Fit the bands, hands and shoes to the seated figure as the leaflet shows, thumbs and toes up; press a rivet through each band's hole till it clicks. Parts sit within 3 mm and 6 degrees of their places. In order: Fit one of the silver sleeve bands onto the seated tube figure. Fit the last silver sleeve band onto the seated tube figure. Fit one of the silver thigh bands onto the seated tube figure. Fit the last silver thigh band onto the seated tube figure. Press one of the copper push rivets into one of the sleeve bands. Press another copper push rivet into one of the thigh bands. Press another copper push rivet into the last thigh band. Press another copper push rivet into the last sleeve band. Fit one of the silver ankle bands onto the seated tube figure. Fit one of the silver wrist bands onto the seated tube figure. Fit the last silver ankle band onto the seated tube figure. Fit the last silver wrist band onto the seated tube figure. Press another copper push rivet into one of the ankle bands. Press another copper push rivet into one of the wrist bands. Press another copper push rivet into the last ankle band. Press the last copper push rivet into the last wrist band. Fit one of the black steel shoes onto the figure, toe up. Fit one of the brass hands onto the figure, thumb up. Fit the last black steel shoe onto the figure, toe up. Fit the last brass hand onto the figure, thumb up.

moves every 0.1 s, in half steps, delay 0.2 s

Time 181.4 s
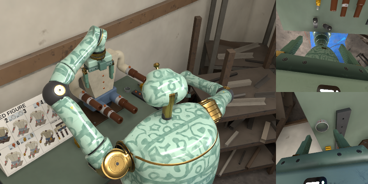C537 R559800625471592526431498427066e617737552 L461691516500600499582500557110e430658453

R490544509
R492540508
R492534508
R494522504
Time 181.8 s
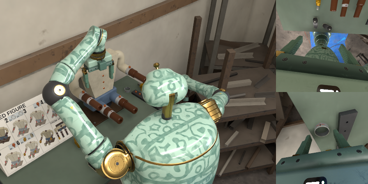C537 R557808626472592526431499428066e612742553 L461691516500600499582500557110e430658453

hold
hold
R503500499500500500479
hold
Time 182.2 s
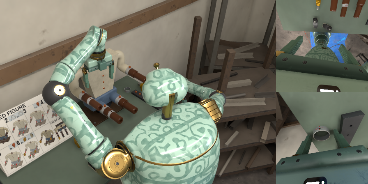C537 R556813627472592527431499428066e609745553 L461691516500600499582500557110e430658453

hold
hold
hold
R500502500500500500496
hold
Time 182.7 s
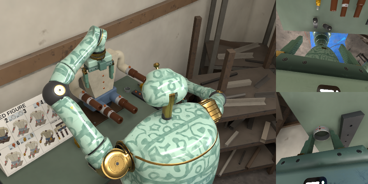C537 R556813627472592527431499428047e609744553 L461691516500600499582500557110e430658453

hold
R500480500
R499460497501498498500
R493458491507488494500
R486468481514478488500
R480476476520466483500
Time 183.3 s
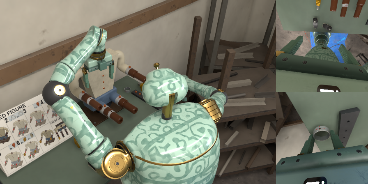C537 R556807627472592527432501427047e611743553 L461691516500600499582500557110e430658453

R477482473523456477500
R476488470525452476500
R476492470525452476500
R474492469528452475500
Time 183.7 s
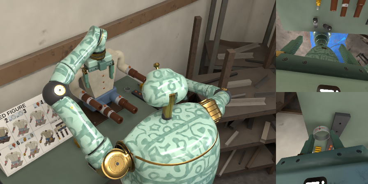C537 R551802622477591535456522413047e614740552 L461691516500600499582500557110e430658453

R473494467528452475500
R471492466528452475500
R471492466528452475500
R471492466528454475500
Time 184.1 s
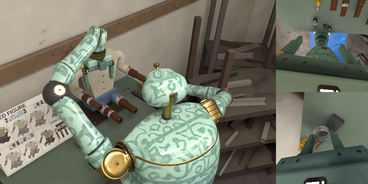C537 R546800615479587546494545411047e617739551 L461691516500600499582500557110e430658453

R470494463527454477500
R468494463527452477500
R468492463530452476500
R468492463530454476500
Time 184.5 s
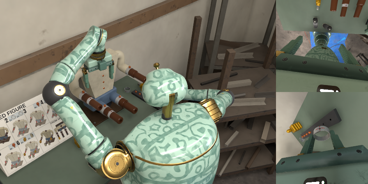C537 R539798608477580556533560427047e618740550 L461691516500600499582500557110e430658453

R469492461530454476500
R469492461532454476500
R468492458532454475500
R467492456532456475500
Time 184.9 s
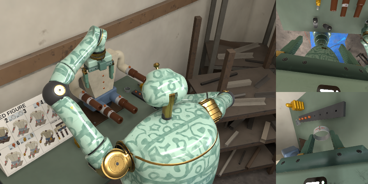C537 R533796600470571564565564459047e618741549 L461691516500600499582500557110e430658453

R467490456533456477500
R466490457533456477500
R464492457533456477500e495500502
R461492458535456478500
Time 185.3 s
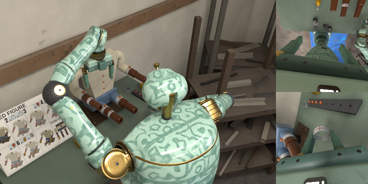C537 R525794590460561569583555500047e618743549 L461691516500600499582500557110e430658453

R460490461538458477500
R455490462538460477500
R452488465537460479500
R452488469536462481500
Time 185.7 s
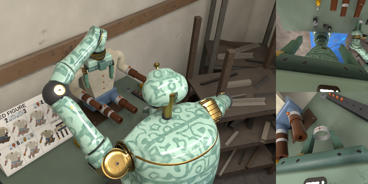C537 R517791582448550569585534540047e616744549 L461691516500600499582500557110e430658453

R456490475536466482500
R467494482530474486500
R475496487519484491500
R488498493510492496500
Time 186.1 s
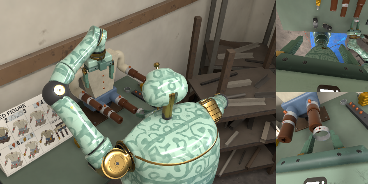C537 R507789576436540566574507567047e612746550 L461691516500600499582500557110e430658453

hold
R500502500
R500502500
R500502500500500500490
R497502503
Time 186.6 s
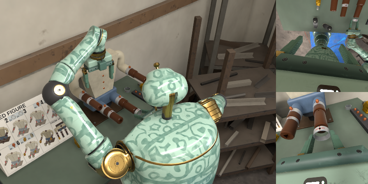C537 R505788574434537565570500571047e610747551 L461691516500600499582500557110e430658453

R495502507497498501500
R492502508
R492502508
R492502508
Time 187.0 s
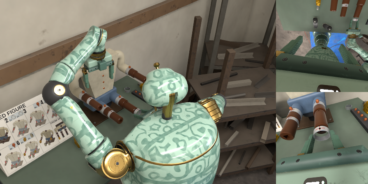C537 R504788575433538564570501571047e609747551 L461691516500600499582500557110e430658453

R492502508
R492502508
R492502508
hold
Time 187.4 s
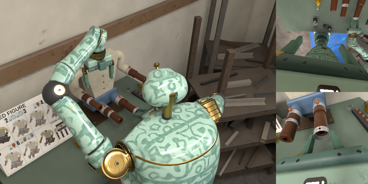C537 R502788577433538564570502572047e608747552 L461691516500600499582500557110e430658453

hold
hold
R500502500
R489502511
R474502526
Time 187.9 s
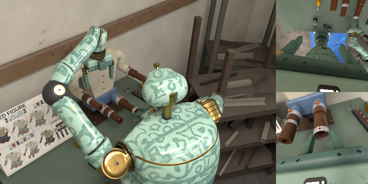C537 R501788578433538564570502572047e607747552 L461691516500600499582500557110e430658453

R463502536
R459502541501500498500
R460502539
R464502535
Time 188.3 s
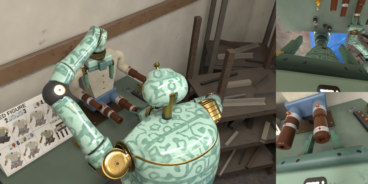C537 R496788583433538564570502572047e603748554 L461691516500600500582500557110e430658453

R471502527
R479502519
R489502511
R497500503502500501500
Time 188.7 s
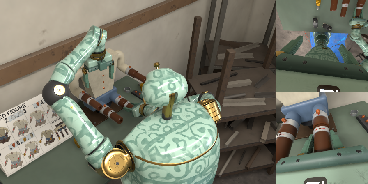C537 R488788590433538564570501572047e595748556 L461691516500600499582500557110e430658453

hold
hold
R500502500500500500500
hold
hold
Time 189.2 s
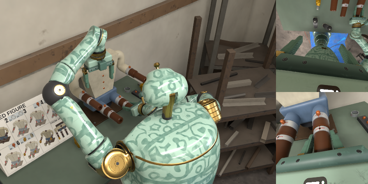C537 R487788591433538564570501572047e594748556 L461691516500600499582500557110e430658453

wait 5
R500502500500500500519
hold
R499500502
hold
R501500498
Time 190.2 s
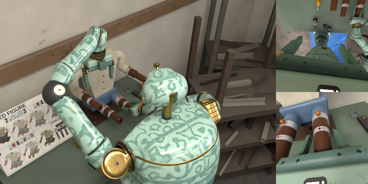C537 R487788592433538564570501572066e594748556 L460691516500600499582500557110e430658453

R512496488
R527488472
R547476457
R558468444
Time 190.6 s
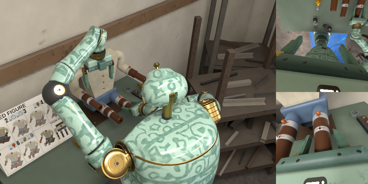C537 R489787590433538564570501572066e595748556 L460691516500600499582500557110e430658453

R558470444
R549474451502500501500
R528484470
R511496489
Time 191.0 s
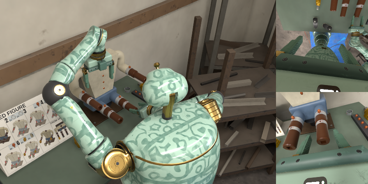C537 R500781579433538564570501572066e606745554 L461691516500600499582500557110e430658453

hold
R500502500
R500500500
R497488501498500499500
R495472502494500498500
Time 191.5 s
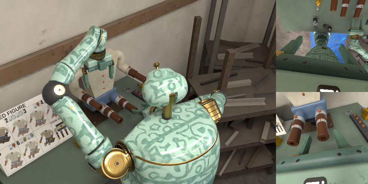C537 R503779577433538564570500572066e610744553 L460691516500600499582500557110e430658453

R491452505491502496500
R489434506490502493500
R489424506488502493500
R489418506486500492500
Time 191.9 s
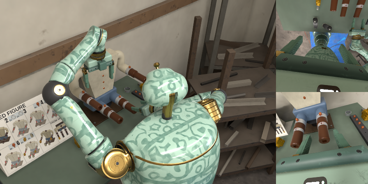C537 R502773577434541563570502571066e609741555 L461691516500600499582500557110e430658453

R491412505487500490500
R495410502487500490500e478438526
R498406495487500490500
R505400489488500488500
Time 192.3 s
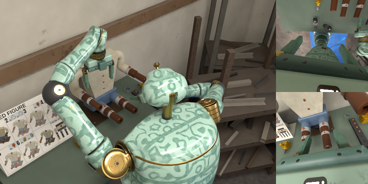C537 R500755579437550559570504571066e606731560 L461691516500600499582500557110e430658453

R510394481491500490500
R517392475493500491500
R521398470494500493500
R524406469498500495500
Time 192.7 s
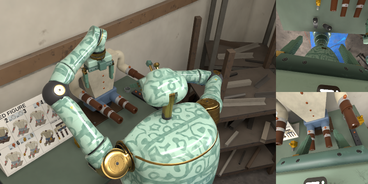C537 R501733576441560555570504571066e602718564 L460691516500600499582500557110e430658453

R519428475500500496500
R514450482
R507476490499500497500
hold
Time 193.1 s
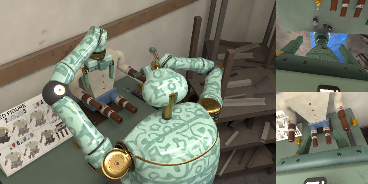C537 R505713570443563553570502571066e600705564 L461691516500600499582500557110e430658453

hold
hold
hold
B503496504
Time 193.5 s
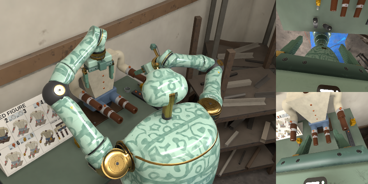C537 R506710569444564553570502571066e600702564 L461691516500600499582500557110e430658453

B507489512
B513481521
B518473529
B522468535
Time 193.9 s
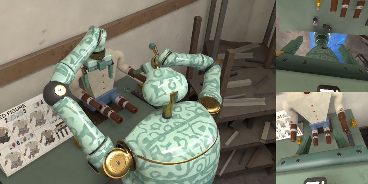C537 R504710571443564552568502573066e599702568 L460691517500600500581500559110e431658454

R501502503 B525464540
B526463542
B525463540
B523466537
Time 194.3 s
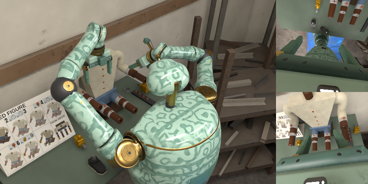C537 R497710584438564545560502580066e591702588 L459691525500600500574500567110e436658459

B520471532
B516477525
B510485516
B504493507
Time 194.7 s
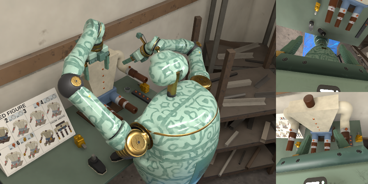C537 R488710595433564538551502586066e581702610 L456691533500600499567500574110e441658464

hold
hold
hold
hold
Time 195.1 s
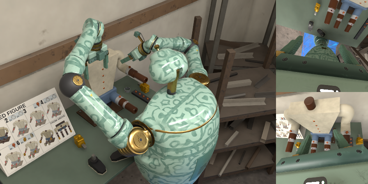C537 R486710596432564537550502587066e578702616 L456691534500600500565500576110e442658466

hold
hold
hold
hold
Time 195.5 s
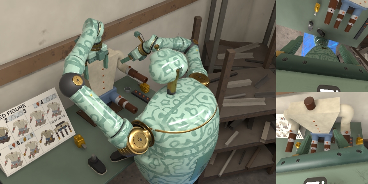C537 R486710597433564537550502587066e578702616 L456691534500600499565500576110e442658466

hold
R504506511492508501500
R509508525482518504500
R512514540474528505500
R515518552467536507500
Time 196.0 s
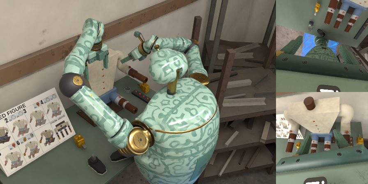C537 R486710597433564537552504586066e579702616 L456691534500600499565500576110e442658466

R518520559461542511500
R519522560459546511500
R518522562459548511500
R518522562460546512497
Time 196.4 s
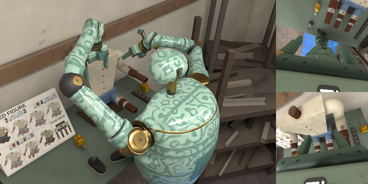C537 R489713608439570537570526566066e584704616 L456691534500600500565500576110e442658466

R518524562462546514500
R519524560462548514500
R518528559462550514500
R515532557462548514500
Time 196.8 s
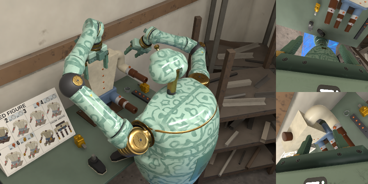C537 R493718621445576535583548528063e589706615 L456691534500600500565500576110e442658466

R512538557462548514500
R507544553462548514500
R505552549463548512500
R502560547463550509497
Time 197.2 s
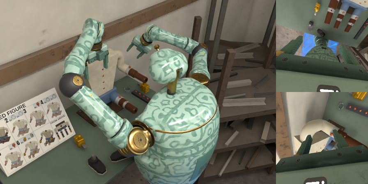C537 R496724634449581530580557481063e591708615 L456691534500600500565500576110e442658466

R500568543464550508500
R497574540464550508500
R499580537465552506500
R500582536465552503500
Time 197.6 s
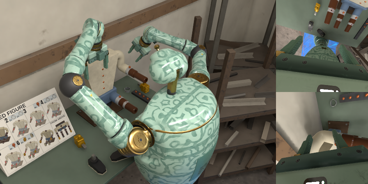C537 R496737645453585524560551439060e590711615 L456691534500600500565500576110e442658466

R503586532466552502500
R502588530469554501500
R500592526470556502500
R496596522472556504500e473522499
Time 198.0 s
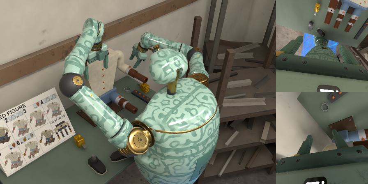C537 R496754653459590517529531409060e585716616 L456691534500600500565500576110e442658466

R494600518475556506500
R489604514478556506500
R483608509482552507500
R478604506488544506500
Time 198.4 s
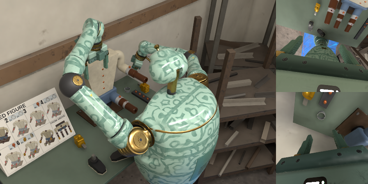C537 R495775658463592513488509401060e579722616 L456691534500600500565500576110e442658466

R481586505495528504500
R485560503502514501500
R492530501
hold
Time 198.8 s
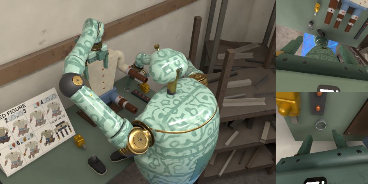C537 R491796660465593514457498410060e571731614 L456691534500600499565500576110e442658466

hold
hold
hold
R498500499
hold
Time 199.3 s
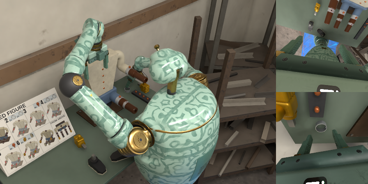C537 R490800660465592516455499411060e569732613 L456691534500600499565500576110e442658466

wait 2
R496520505500502500500
R491538508500504500500
R488548509500504500500
R490544507500504500500
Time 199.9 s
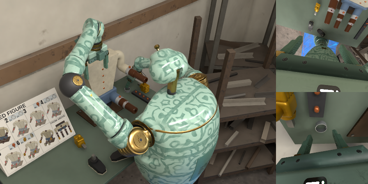C537 R489802661465592516454499411060e568733613 L456691534500600500565500576110e442658466

R491540505
R491534505
R493522502
hold
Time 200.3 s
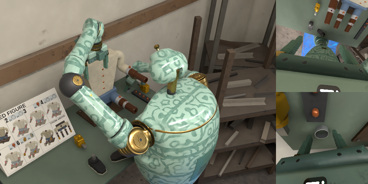C537 R487811662466593517452498412060e561738610 L456691534500600499565500576110e442658466

R502502501
R502500501502500501479
hold
R500502500500500500500
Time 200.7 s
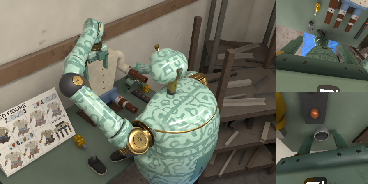C537 R486813663466592517452498412055e558739609 L456691534500600499565500576110e442658466

hold
R501502498500500500496
hold
hold
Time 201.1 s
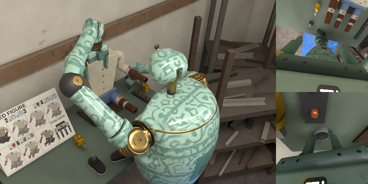C537 R486813663465592517452498412041e558739609 L456691534500600499565500576110e442658466

R500502500
hold
R500498500
R500480500
R503458500500496500500e521470516
R512430494502482497500
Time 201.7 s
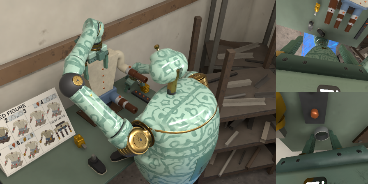C537 R486813663465592517452499412041e558739609 L456691534500600499565500576110e442658466

R521410489503466492500
R528404484507454490500
R529406479512446491500
R530412478516442489500
